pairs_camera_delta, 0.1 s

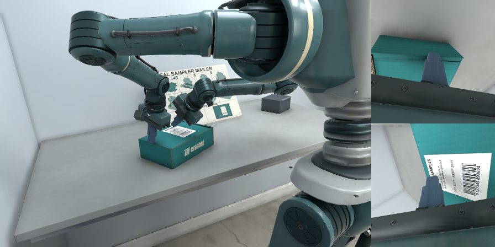R -40 -1 970, -50 53 68, 57 79 -20, 0. L -119 56 871, -15 85 50, -75 -43 51, 0. Base. Camera 421, -7 -94 -33

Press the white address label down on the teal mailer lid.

R: position x=-15 y=+8 z=+15 rotation rx=-1.5 ry=+0.6 rz=-1.5 | L: position x=+0 y=+7 z=+2 rotation rx=-0.3 ry=-0.1 rz=-0.2 grip=+1 | base forward=+0 left=+0 turn_left=+0.0
